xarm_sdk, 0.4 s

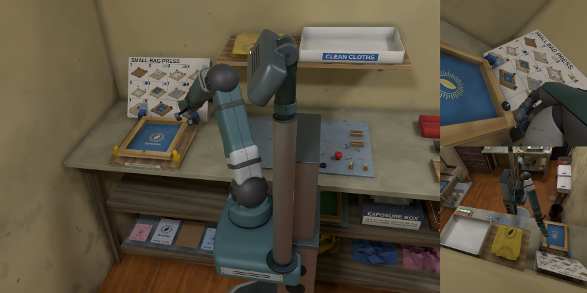R 418 -496 113, 9 -20 -98, 60 -77 21, 21, tips 17 22 107, 17 72 108, 6 43 74. Base. Camera -118 921 1004, 22 -79 -57, -97 -22 -7
arm.set_servo_cartesian([417.8, -495.8, 113.3, 168.0, 2.9, 37.2])
arm.set_gripper_position(184)
arm.move_thumb(16.8, 21.8, 106.8)
arm.move_index(17.0, 71.8, 107.7)
arm.move_middle(6.3, 43.3, 74.1)
base.move(0.0, 0.0, 0.0)

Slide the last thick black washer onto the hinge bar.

arm.set_servo_cartesian([360.0, -413.6, 115.3, 164.8, 1.1, 35.2])
arm.set_gripper_position(188)
arm.move_thumb(16.4, 21.1, 106.5)
arm.move_index(16.8, 72.4, 107.5)
arm.move_middle(6.3, 43.4, 73.8)
base.move(0.2, 0.0, 0.0)
